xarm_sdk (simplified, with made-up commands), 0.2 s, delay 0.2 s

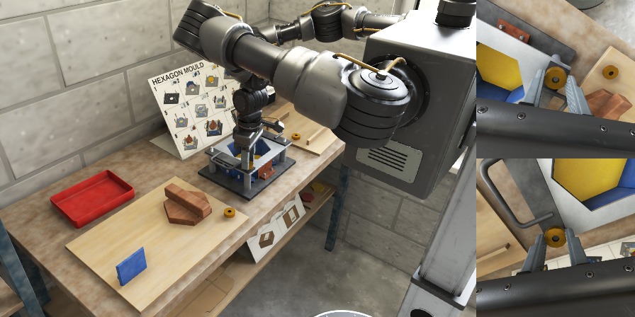R 627 -119 120, 0 0 -100, 13 99 0, 31. L 468 74 119, 0 0 -100, -32 95 0, 33. Camera -144 808 786, 55 -62 -57, -74 -67 1
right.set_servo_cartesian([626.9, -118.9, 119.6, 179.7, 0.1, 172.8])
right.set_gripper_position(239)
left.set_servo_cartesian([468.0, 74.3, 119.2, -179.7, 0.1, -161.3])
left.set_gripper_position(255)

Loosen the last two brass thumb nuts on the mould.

right.set_servo_cartesian([626.7, -118.1, 120.4, 179.8, 0.3, 223.9])
right.set_gripper_position(0)
left.set_servo_cartesian([467.8, 75.2, 119.0, -179.7, 0.0, -109.8])
left.set_gripper_position(0)
